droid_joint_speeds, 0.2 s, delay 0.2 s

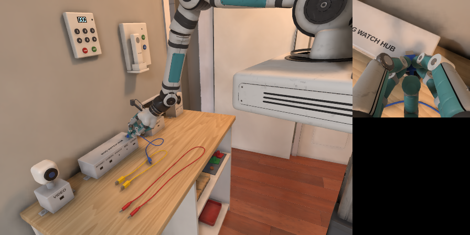R joints -1 70 89 -60 -36 168, 725 140 90, 55 52 -66, 1 -79 -61, 18, tips 0 -14 147, 14 -4 147, 11 12 151, 13 -17 94, -14 -7 151. Torso joints 868. Base. Camera -38 570 512, 67 -63 -39, -71 -70 -9

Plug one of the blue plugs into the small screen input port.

[0.02, -0.02, 0.06, 0.16, 0.01, -0.09, 0.98, 0.000, 0.000, 0.000, 0.000, 0.000, 0.000, 0.000, 0.000, 0.000, 0.000, 0.000, 0.000, 0.000, 0.000, 0.000, 0.000, 0.000, 0.000, 0.00]
